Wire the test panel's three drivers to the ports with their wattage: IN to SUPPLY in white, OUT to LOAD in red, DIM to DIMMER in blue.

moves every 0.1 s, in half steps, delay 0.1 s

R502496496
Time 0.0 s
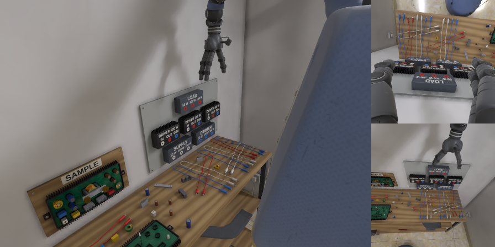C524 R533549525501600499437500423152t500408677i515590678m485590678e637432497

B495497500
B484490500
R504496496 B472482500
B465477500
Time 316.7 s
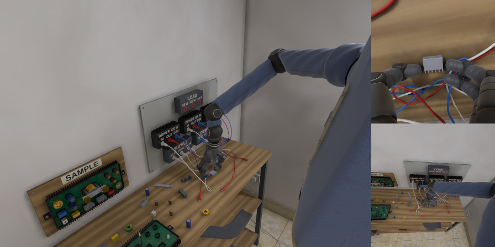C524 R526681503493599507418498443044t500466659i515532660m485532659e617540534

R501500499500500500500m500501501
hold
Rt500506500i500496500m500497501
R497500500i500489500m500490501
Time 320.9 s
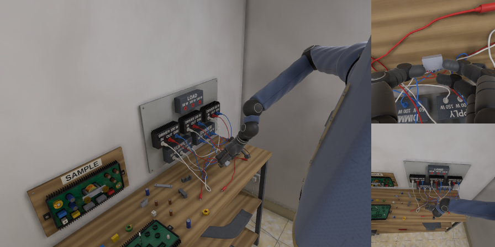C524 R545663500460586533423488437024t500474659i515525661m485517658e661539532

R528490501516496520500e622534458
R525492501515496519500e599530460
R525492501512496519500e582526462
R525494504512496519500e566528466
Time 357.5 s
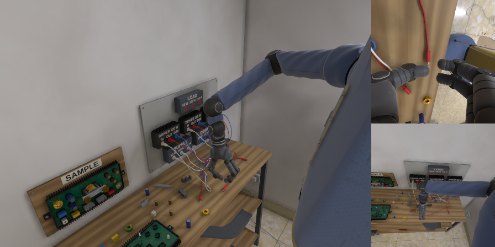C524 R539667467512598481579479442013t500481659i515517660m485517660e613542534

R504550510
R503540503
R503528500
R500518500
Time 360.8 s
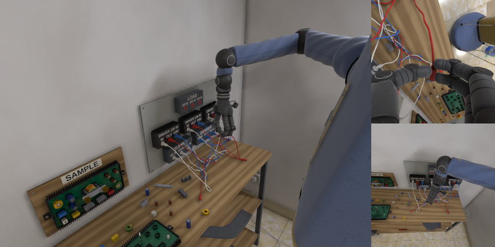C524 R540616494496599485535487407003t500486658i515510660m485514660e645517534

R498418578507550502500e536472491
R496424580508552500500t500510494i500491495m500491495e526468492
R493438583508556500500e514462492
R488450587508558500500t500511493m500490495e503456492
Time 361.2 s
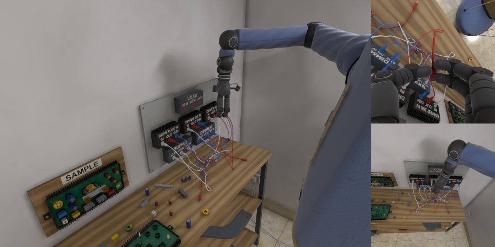C524 R539597514490599492494492401003t500486658i515510660m485514660e653508532

R484466589509560497500e490446493
R477480587509560497500t500512493i500490495m500489495e475434491
R469496578509554497500e459438491
R464506567509546497500t500513492i500489494m500488494e449444492
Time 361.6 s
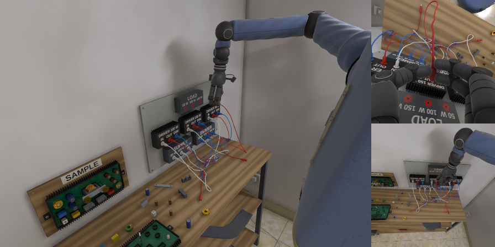C524 R535592534490600501451496413003t500486658i515510660m485514660e648494530

R464512552507532499500e448458494
R464514541506518500500t500515491i500488493m500487493e453478497
R472512526
R481508515
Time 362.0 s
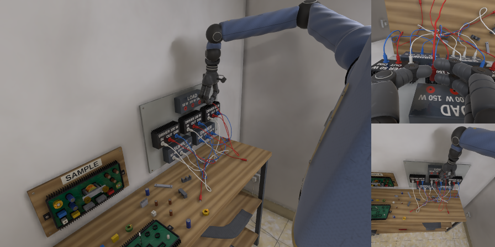C524 R528594544493600506434500425003t500486659i515510661m485514661e640488529

R491504505t500516490i500487492m500486492
R496498498
R499496496t500517489i500486492m500485492
hold
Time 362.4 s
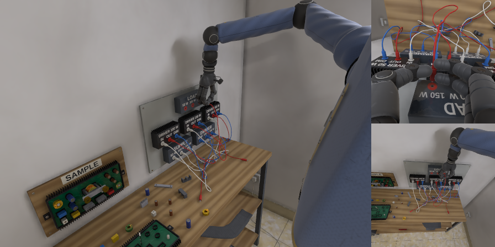C524 R525596547492599507434500425003t500487659i515510661m485514661e637488529

Rt500518488i500485491m500484491
hold
Rt500519487i500484490m500483490
R499496499
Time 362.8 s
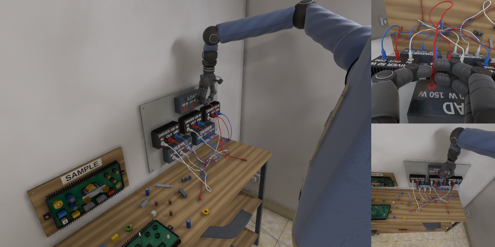C524 R525596547492599507434500425003t500487659i515510661m485514661e637488529

R496498501499500499500
R493498504t500520486i500483489m500482490
R493498504499498499500
R493498504t500521485i500482488m500481489
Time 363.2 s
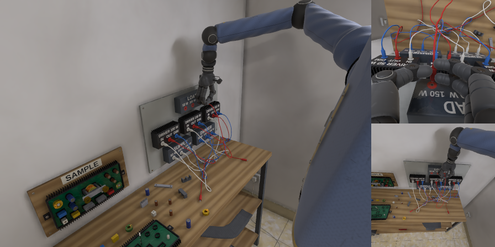C524 R524596548493600506434500425003t500487659i515510661m485514661e635488529

R493498504
R491496503501500499500
R491496503t500522484i500481488m500480488
R491496503
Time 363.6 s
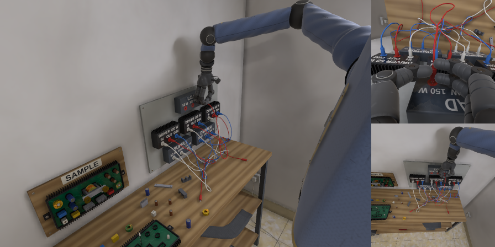C524 R523596550494600506435500424003t500487659i515510661m485514661e633488529

R491496505
R488496508
R487494507
R486494508
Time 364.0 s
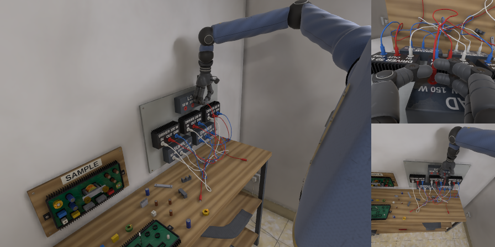C524 R522596551494600506435501424002t500487659i515510661m485514661e631488529

R486494508
R484494509
R481494512
R480494513
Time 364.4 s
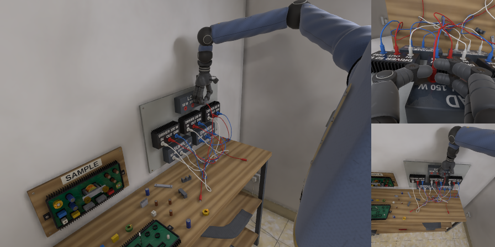C524 R521596551494600506435501424002t500487659i515510661m485514661e629488529

R499498499500500500500
R499496499
hold
R496496498
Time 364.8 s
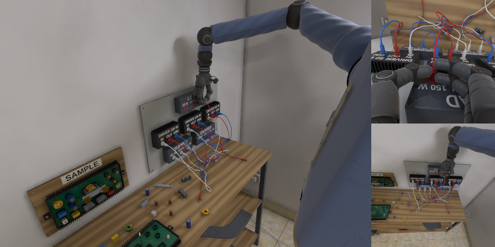C524 R521596551495600505435501424002t500487659i515510661m485514661e629489530

hold
hold
R500496497
hold
hold
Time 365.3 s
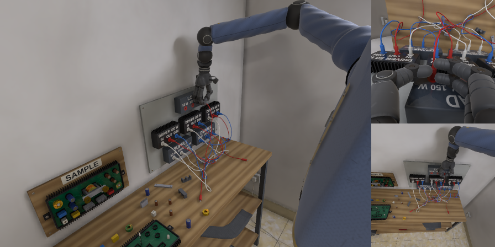C524 R521596551495600506435501424002t500487659i515510661m485514661e630489530

hold
R502496496
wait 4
Rt500520485i500483488m500481489
Rt500511492i500492494m500489494
Rt500499498i500503498m500499498
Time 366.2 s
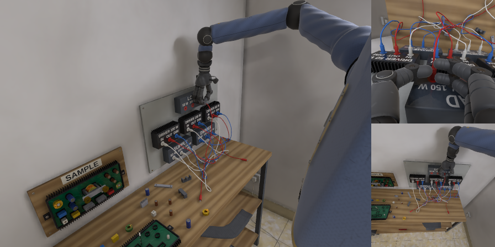C524 R521596551495600505435501424002t500487659i515510661m485514661e630489530

Rt500495499i500507499m500503499
Rt500494499i500508499
Rm500503499
Rt500498500i500502500m500501500
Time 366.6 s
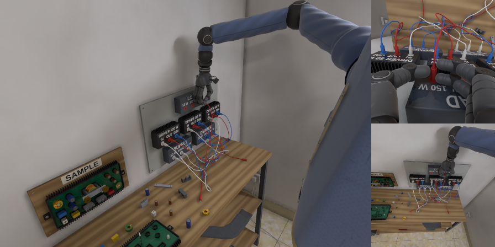C524 R521596551495600505435501424013t500482658i515517660m485517660e631489530

hold
R502490493
R508480488501500501500
R516474477501494501500
R525474463501484499500
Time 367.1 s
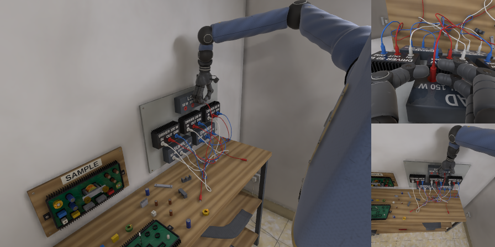C524 R522595550494600506435501424014t500481658i515517660m485517660e632488529

R530480447501472499500
R529486432503458497500e535494497
R527496418504446496500e527494497
R519504403504440496500e517496498
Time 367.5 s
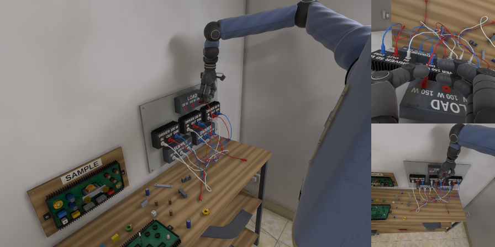C524 R528591540493600506451502413013t500481658i515517660m485517660e639487529

R510514398506438497500e507500499
R501524395506438497500e496502501
R495532395504440499500e483506502
R486536396503440500500e474510505
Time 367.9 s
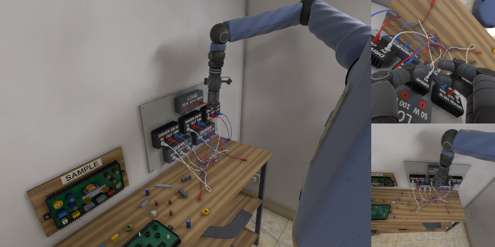C524 R530594519492599508496508400013t500481658i515517660m485517660e640485528

R480542396503442500500e462512506
R477546399504446502500e452512504
R473552400504448502500e445516505
R470556403503448503500e438520503
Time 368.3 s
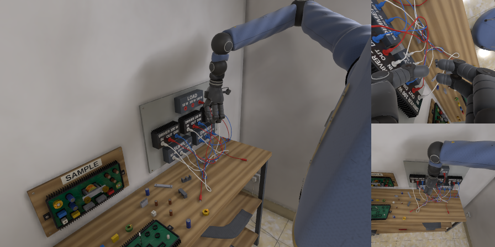C524 R526603498488599508538512408013t500481658i515517660m485517660e631485529

R467562405503450503500
R467566408503452503500
R464572411503454503500
R465576415501454504500e422550498
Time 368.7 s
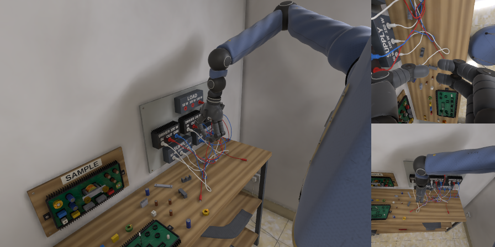C524 R519617477484599506569515429013t500481658i515517660m485517660e613490529

R466584419501456504500e425556499
R469590425501460504500e431564499
R473592435501464504500e438572498
R479590448500468503500e452572498
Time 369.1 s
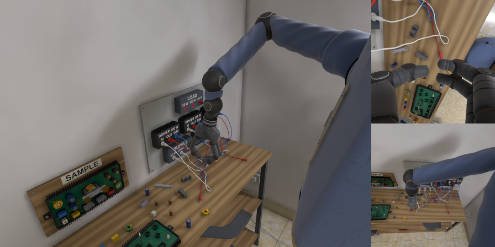C524 R512635460481598501588517455013t500481658i515517660m485517660e593500527

R487580463500474503500
R495570474500480503500
R499556484500486503500
R502542490500490503500
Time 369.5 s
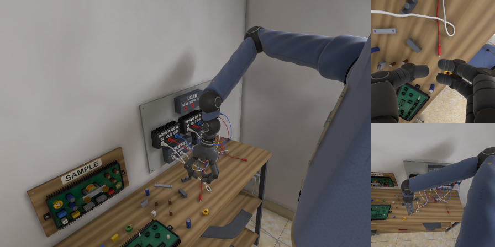C524 R508653452480598498595519474013t500481658i515517660m485517660e583514526

R502524493
R502508496
hold
hold
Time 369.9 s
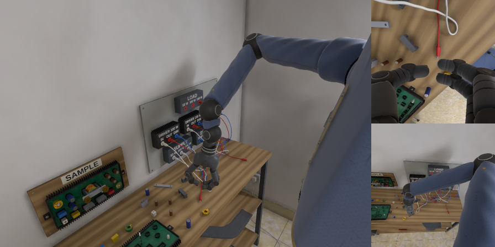C524 R509660450479598497596520478013t500481658i515517660m485517660e583520527

R501510501500498500500
R503522509e510516505
R502534514500496500500e510520505
R501542516500494500500
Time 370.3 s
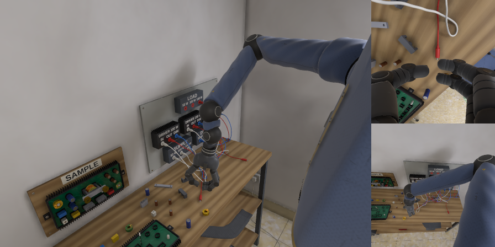C524 R509663451479598496596520479013t500481658i515517660m485517660e584521527

R502552514500492500500e521550511
R502554514500492500500e536574513
R504550510e529566508
R503542503e514544503
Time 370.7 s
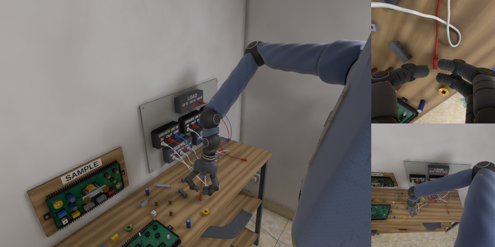C524 R509673455480598495597519484013t500481658i515517660m485517660e587531528

R499528499501500501500e504524502
R500520497e504518502
Re507512502
hold
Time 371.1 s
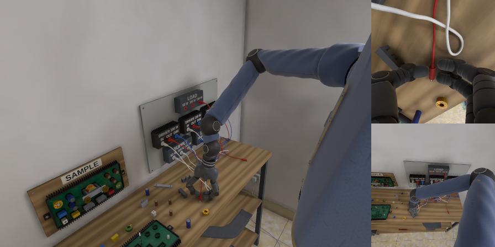C524 R509681456480598495597519485013t500481658i515517660m485517660e588538528

hold
Ri500501501
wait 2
Rt500505500i500496501m500495500
hold
Rm500495500
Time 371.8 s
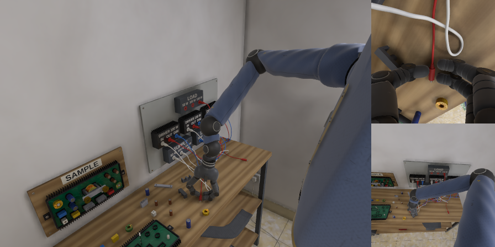C524 R509681456480598495597520485012t500482658i515516659m485516660e588538528

Rt500498500i500495500m500495500
R500500497i500495500m500500499
Rt500498500i500495500m500501500
Rt500504499i500499499m500497499
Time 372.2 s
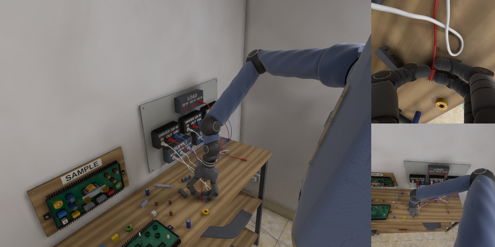C524 R509681456480598495597519485005t500483658i515510660m485512660e588538528

hold
R499490499i500500499
R500478497i500499499
R502462496t500504498i500498499m500495498
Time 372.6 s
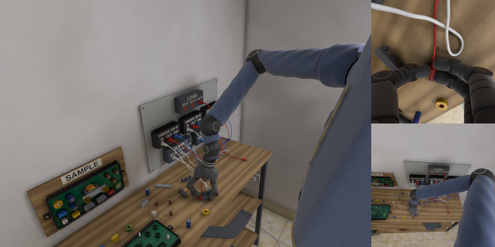C524 R509681456480598495597520485004t500484658i515510660m485512661e588538528

R500446492t500505498i500497499
R497430479e494454500
R496422460t500506497i500496498m500494497
R494424440
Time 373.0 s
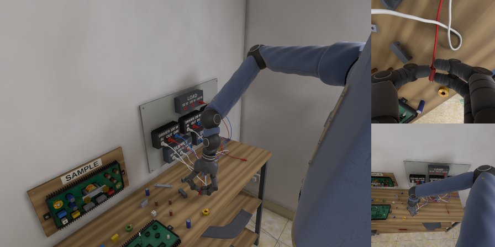C524 R509670454479598495597520485004t500485659i515510660m485512661e588531529

R491432426t500507496i500495497m500493496
R490440416e434464473
R489446412e426466467
R488448410t500508496i500494497m500492496e426468465
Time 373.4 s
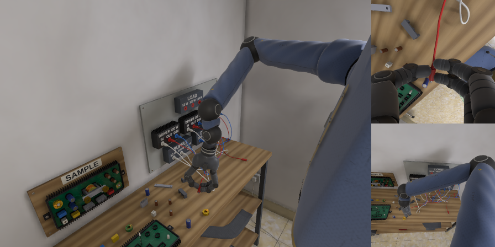C524 R507654438479598495597520485003t500485659i515509660m485512661e573520523

R491452408e425472460
R489450409t500509495m500491496e421468453
R491444413t500510494i500493496m500490495e428460452
R494432429500502500500e448450458
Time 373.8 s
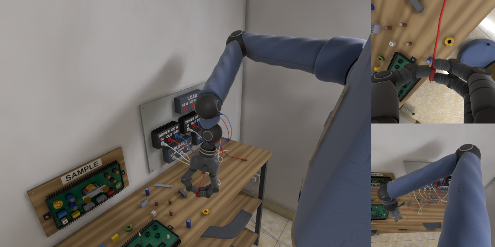C524 R505645421479598496597520485003t500485659i515509660m485512661e559514515

R499418452499508499500e476436471
R506408483499516499500t500511493i500492495m500489494e506424486
R514410515499524499500e537426504
R518412537497528497500e563434521
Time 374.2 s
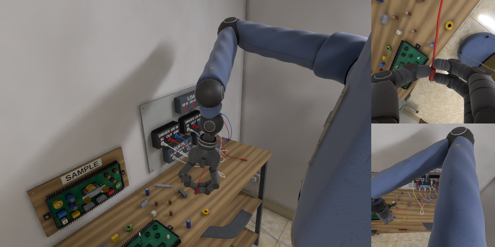C524 R505628411479598497596519479003t500485659i515509660m485512661e551500507

R519418550499528496500t500513493i500491495m500488494e575436528
R523426557499530496500e584444531
R526430560499534496500t500514492i500490494m500487493e589452532
R529432563497536497500e596458531
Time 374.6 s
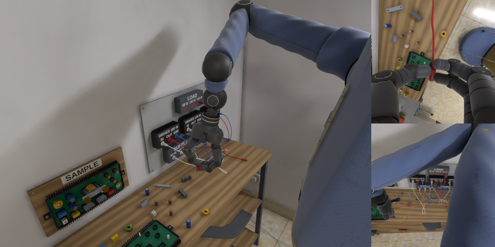C524 R510609424481598500588517456003t500485659i515509661m485512661e570483513

R533438565497538497500t500515491i500489493m500485492
R536444568499540496500
R537450569499542496500t500516490i500488493
R537454572497546497500e600484522
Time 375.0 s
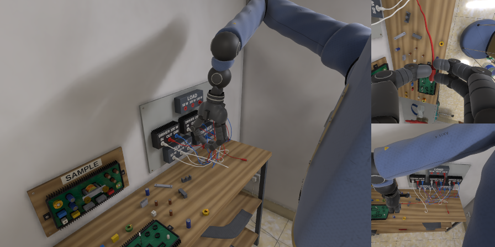C524 R516598437483599503574514435003t500486659i515509661m485512661e586477518

R537458572497548497500t500516489i500487492m500483491e600488522
R537464575497548497500e598498521
R535470576497548497500t500518488i500486491e595506521
R534474581497548497500e593490509
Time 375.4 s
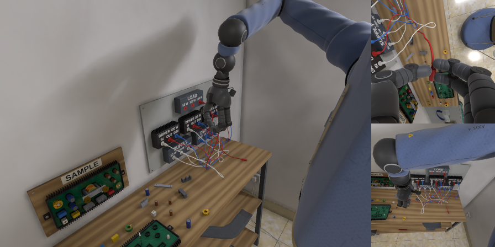C524 R525589453486599505548511413002t500486659i515509661m485512661e607474522

R529476582497548497500m500482490e591474501
R524478584497548500500t500519487i500485490e585464489
R522482586497546500500e575484493
R516486588497544500500t500520487m500481489e568510505
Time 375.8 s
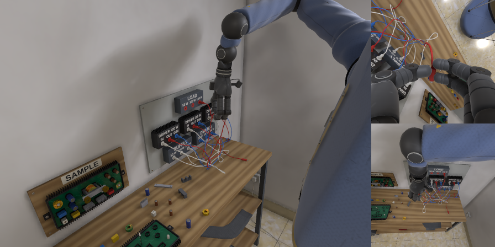C524 R532584474490599506509507401002t500486659i515508661m485512661e631468522

R512492590497544500500e556526511
R506498592499542501500t500521485i500484489m500480488e545528510
R502502593499542501500e535528508
R497508590499540501500
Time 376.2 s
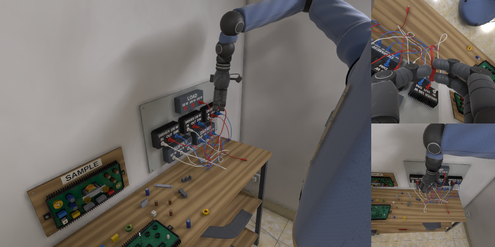C524 R534583492491599506481504402002t500486660i515508661m485512661e639472523

R491514587499538501500t500522484i500483488m500479487
R483520587500536500500
R474524587501534501500e487522509
R463526581500530503500t500523484i500482488m500478487e474518508
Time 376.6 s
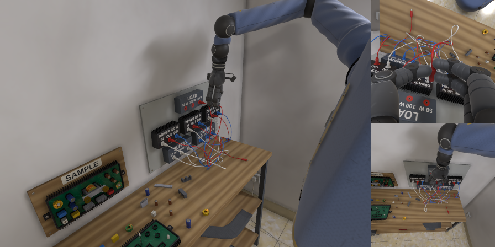C524 R531588515493600505450501413002t500486660i515508661m485512661e641479526

R452524572500526503500e461518508
R447522560501520501500e453514508
R447518546503514503500e450512505
R455514531
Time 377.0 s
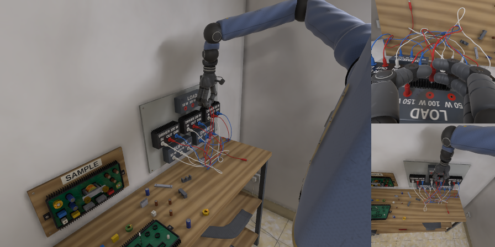C524 R523593529493600505436500423001t500486660i515508661m485512662e634480527

R464508520
R477502510
Rt500520485i500484489m500479488
Rt500517488i500487491m500482490
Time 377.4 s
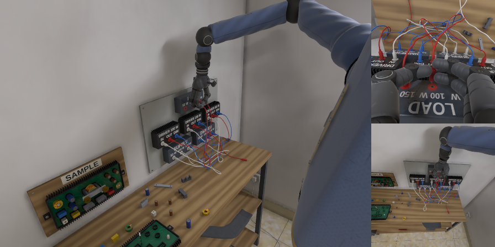C524 R515596535492600506434500425001t500486660i515507661m485513662e626482527

hold
hold
hold
hold
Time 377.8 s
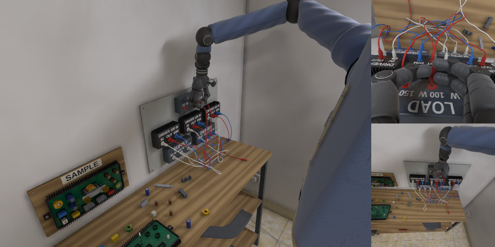C524 R515596535492599506434500425002t500486660i515508661m485512662e627482527

hold
R497498500
R496498501501498499500
R494498503503496500500
R493498501
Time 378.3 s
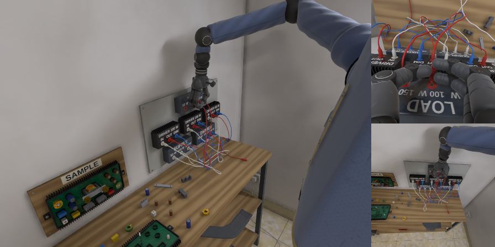C524 R514596536492599507435500424001t500486660i515508661m485512662e626482527

R494498503501498501500
R493496504
R493496504
R491496503
